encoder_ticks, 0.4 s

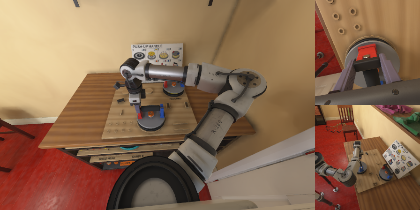R joints 54 107 -83 124 -71 86 161, 620 70 138, 0 1 -100, 100 -1 0, 46. Torso joints 601. Base. Head -4 49. Camera 245 -6 571, 66 -5 -75, -7 -100 0
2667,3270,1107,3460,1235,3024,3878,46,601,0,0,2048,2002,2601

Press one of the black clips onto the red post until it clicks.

2672,3276,1115,3459,1247,3030,3875,37,599,0,0,2048,2002,2600
